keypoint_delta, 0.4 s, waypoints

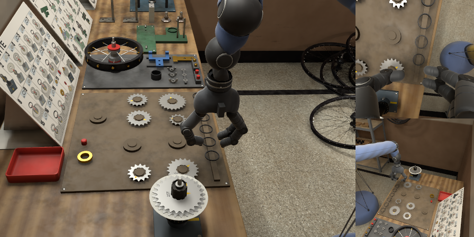R 118 652 731, 1 100 0, 99 -1 16, 40, tips 0 -34 159, 15 28 159, -15 28 159. Base. Camera 728, 3 62 79, 100 -4 0

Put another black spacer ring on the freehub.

R509551519504499505496499497t500502500i500502501m500502501 B500500500
